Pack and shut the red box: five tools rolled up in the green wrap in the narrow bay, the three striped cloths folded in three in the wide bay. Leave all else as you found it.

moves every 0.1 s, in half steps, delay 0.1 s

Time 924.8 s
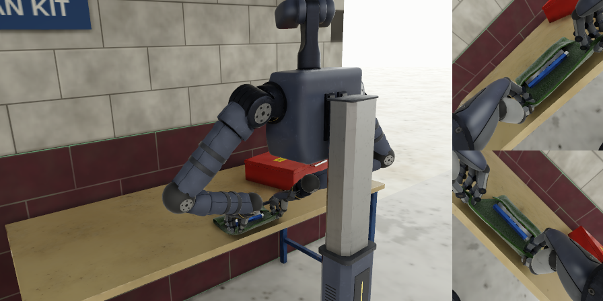C515 R547665602484598514426478563000t516544623i521558626m504557625r487552621l472554609e650602597 L506665574491598519540521411000t517455623i524444626m504446624r488450622l472449609e463595492

R507504492t500497500i500498498m501501500r500506500l500506500 L501504498
R507500492t499488501i500505499m500506500r500507500l500509500
R508500491t499490502i499502500m500503501r500507500
R509500489t499487501i500508500m500507500r500509500l500509500
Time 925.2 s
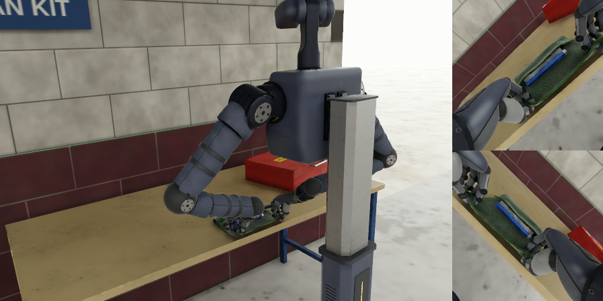C515 R548666600482597515426477563005t516539623i521559625m504559625r487557621l472559609e651602595 L507667573490597521540523411000t517455623i524444626m504446624r488450622l472449609e464596492

R509498489t500494500i500504500m500504500r500506500l500505500
R511498486t500492500i500507500m500507500r500508500l500508500
R512500484
R509500489
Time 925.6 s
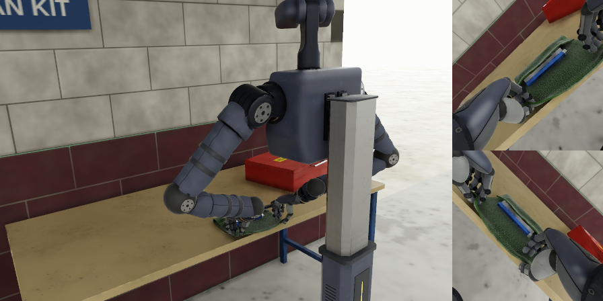C515 R550666598482597515426477563023t515528624i521566625m504566625r487566621l472568609e653601594 L507667573490597521540523411000t517455623i524444626m504446624r488450622l472449609e464595492

Rt500499500
hold
hold
R496488502498500499500t500496500i500504500m500504500r500504500l500503500
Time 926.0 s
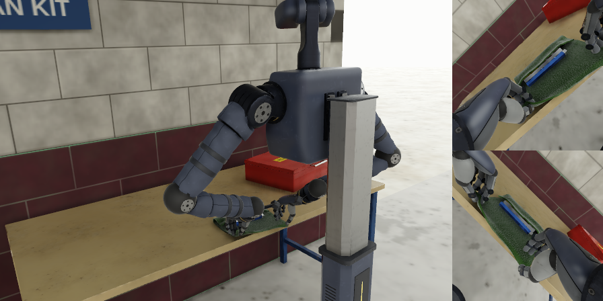C515 R552666596482597515426477563030t515524624i521569625m504569625r487569621l472572609e654601593 L507667573490597521540523411000t517455623i524444626m504446624r488450622l472449609e464595492

R495474504498502496500t500488500i500512500m500512500r500512500l500512500
R494462506498502496500t500488500i500512500m500512500r500512500
R491456507498502496500t500498500i500501500m500501500r500502500l501501500e495500516
R487460511496504495500t500495500i500505500m500505500r500505500l501504500
